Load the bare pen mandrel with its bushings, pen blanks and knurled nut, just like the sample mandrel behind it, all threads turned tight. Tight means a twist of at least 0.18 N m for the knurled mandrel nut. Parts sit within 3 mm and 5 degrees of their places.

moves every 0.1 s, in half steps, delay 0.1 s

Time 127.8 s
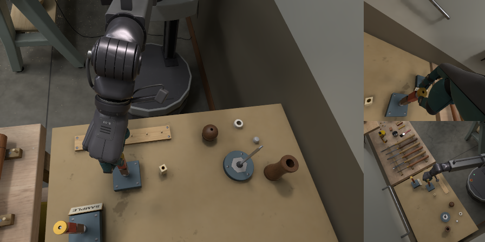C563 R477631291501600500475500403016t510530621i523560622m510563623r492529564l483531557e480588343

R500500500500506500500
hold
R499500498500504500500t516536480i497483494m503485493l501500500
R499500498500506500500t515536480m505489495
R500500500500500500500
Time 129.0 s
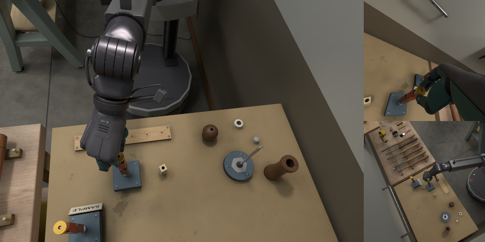C563 R475631291501600500473500404016t517531621i522564623m507560622r492528564l483531556e480588343

hold
R500500500500500500500
Rt508534482m500488494
Ri497476492m500490495
hold
R500500500500500500500
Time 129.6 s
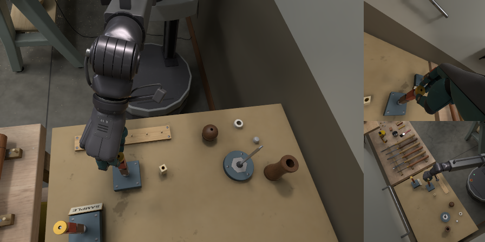C563 R475631291500600500474500404015t518531621i522565623m505558621r492528564l483531556e480588344

hold
Rt506534483m500491496
hold
Rt505530485i498477493m500492496l500500501
R503500497500504500500t503514495i499490498m500496498r500500499l500500501
R509500495500506500500t500499500i500499500m500500499r501500500l501500500
R511500495502506499500i500501500r501500500l501500500
R509500495501506498500t502500500i500502500m500500499r499500500
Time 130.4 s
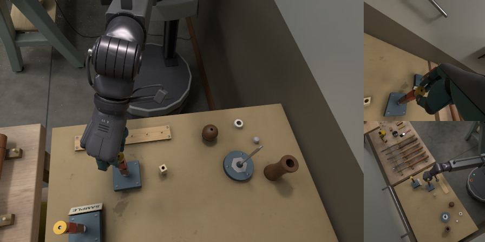C563 R476631291500600500471500404018t516529622i522565623m505560621r492528564l483531556e480588343

R506500498499508498500t502501499m500501500r499500500
R506500498500510500500t502500499i499503500m500501500
R506500498500510500500t501496499i500505500m500505500r500500502l500500502
R504502499500508500500t500492500i500508500m501511501r500501505l499500505
R502502499500508500500t499493500i501506499m501513501r500501506l500499507
